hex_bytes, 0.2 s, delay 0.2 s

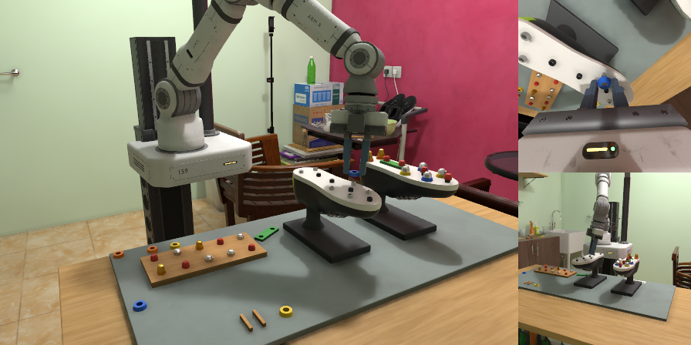R 199 247 803, -8 98 -18, 92 0 -38, 23. Base. Camera 445, -1 30 95, 100 2 0

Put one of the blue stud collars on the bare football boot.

8147FF8488018007F1FFC800800800
